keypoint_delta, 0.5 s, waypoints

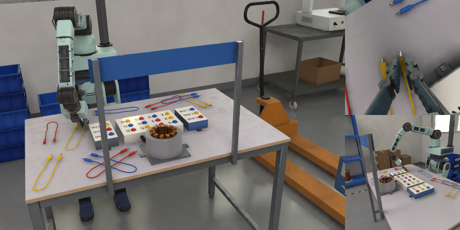R -445 722 1521, 0 77 64, 100 -1 1, 11. Base. Camera 1546, -1 41 91, 100 3 0

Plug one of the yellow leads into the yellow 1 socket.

R532434528508514479486514480 B500500500
